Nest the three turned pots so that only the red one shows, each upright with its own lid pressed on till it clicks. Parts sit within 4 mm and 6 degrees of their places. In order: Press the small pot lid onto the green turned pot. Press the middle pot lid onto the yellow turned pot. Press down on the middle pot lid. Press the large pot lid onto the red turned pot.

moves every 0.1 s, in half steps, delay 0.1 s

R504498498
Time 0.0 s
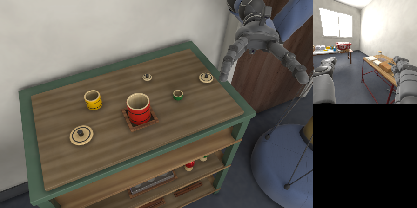C550 R565605363488507401401499512152t500408677i515590678m485590678e632677498

hold
hold
R502498500
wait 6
B501502499
B503506497
B505513493
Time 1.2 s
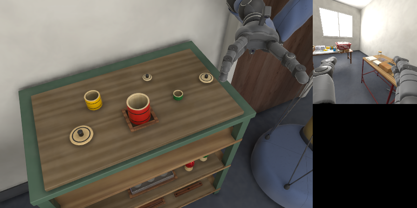C550 R564605364488507401401499512152t500408677i515590678m485590678e632677497

B508520489
B511527486
B513532483
B516538480
B518544477
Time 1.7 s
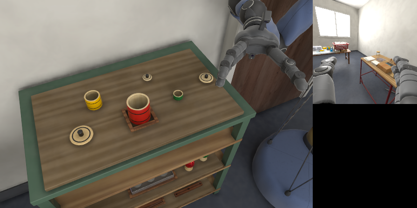C550 R561605356483507402402499517152t500408677i515590678m485590678e635677485

B521549474
B523554472
B525558470
B526561467
B528564466
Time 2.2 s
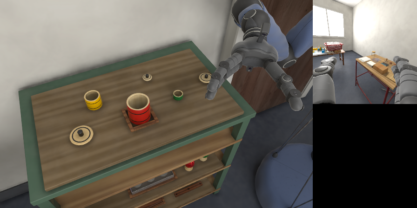C550 R552605343473507404404499527152t500408677i515590678m485590678e639677463

B529567465
B529569464
B529569463
B530568463
B530569464
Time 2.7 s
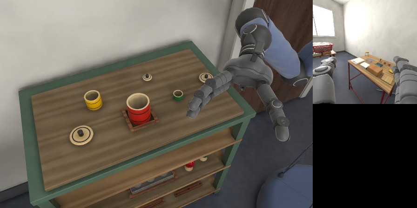C550 R541605328462507408408499538152t500408677i515590678m485590678e641677440

B529568464
B528566465
B528563467
B526559469
B525557470
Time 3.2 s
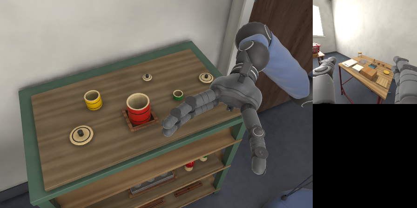C550 R526605314450507414413499550152t500408677i515590678m485590678e640677412

B522552472
B520548474
B518543477
B516537481
B513531484
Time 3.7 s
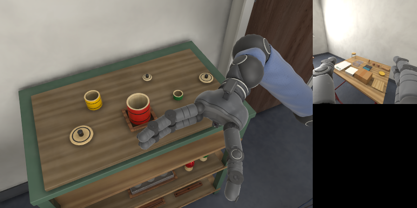C550 R513605305441507419419499559152t500408677i515590678m485590678e636677388

B510525487
B507518490
B504511494
hold
hold
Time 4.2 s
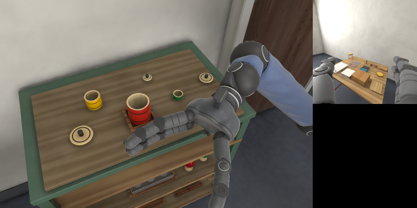C550 R508605301438507422421499562152t500408677i515590678m485590678e635677382

hold
hold
hold
R500500502504502498500t500504500i500496500m500496500
R500504512506504498500t500512500i500488500m500488500
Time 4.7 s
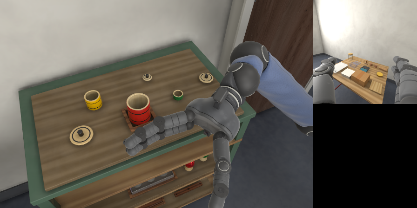C550 R508605301438507422421499562152t500408677i515590678m485590678e635677382

R500510528512506496500
R498516542516508492500t500510499i500490499m500490499
R494522560524512488500t500507499i500490499m500490499
R492528572528514486500t500507500i500489500m500489500
R492532580532514484500t500506500i500488500m500488500e472448596
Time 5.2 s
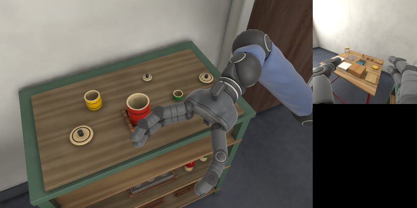C550 R506610313433522429426494567125t500424676i515572678m485572678e632670398

R492534584534514484500t500507500i500488500m500488500e467440598
R490536588534512482500t500507500i500488500m500488500e465434600
R490538594534512480500t500508500i500488500m500488500e465428598
R488540596536512480500t500508500i500488500m500488500e464424592
R488540596536510480500t500509500i500488496m500488496e468418594
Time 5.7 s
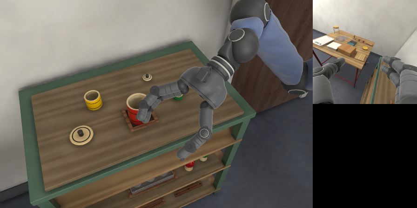C550 R503621337432551448433485573096t500435677i515554678m485554678e624654422

R487540598534508480500t500509500i500488490m500488490e475398608
R487540598532506478500t500510500i500487483m500487483e483382620
R487540598530504478500t500509500i500488486m500488486e487370618
R487542600528502478500t500511493i500489492m500489492e491362610
R487542598526502478500t500512489i500490498m500490498e494364594
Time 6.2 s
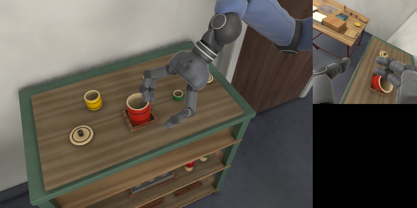C550 R500634364440574469434476571061t500449676i515533661m485533661e620624450

R485540598524500478500t500512485i500488500m500488500e490372576
R486540596522498478500t500512488i500489500m500489500e488380560
R485542600522496478500t500510493i500495500m500495500e486388548
R487542600520494476500t500507497i500496500m500496500e482398536
R487542600518494476500t500506500e476406526
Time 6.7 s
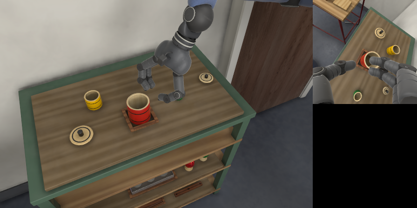C550 R496647392457589486428475564029t500469659i515520660m485520660e616593465

R485540598516494476500t500505500e470414516
R485542598516492476500t500507500e464418508
R485542598514488474500t500506500e458424500
R485542598512488474500t500506500e450430492
R486540594510488474500t500502499i500499499m500498499e442432484
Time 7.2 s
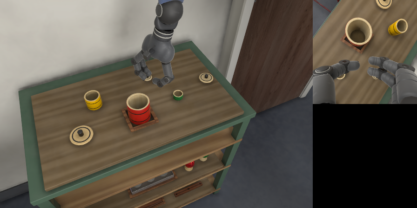C550 R492660419479598495418485555018t500478659i515518660m485518660e606572467

R486538588508488476500t500502500i500500499m500500499e438434478
R488534574506488480500t500501500m500501500e440446474
R492530556506492484500i500501500e444460472
R496526534504496490500e460476478
R500520516504498494500e470490482
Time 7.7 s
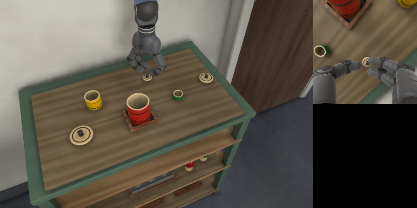C550 R490670439499600499412499547015t500480659i515518660m485518660e593558462

R502510504
hold
hold
hold
hold
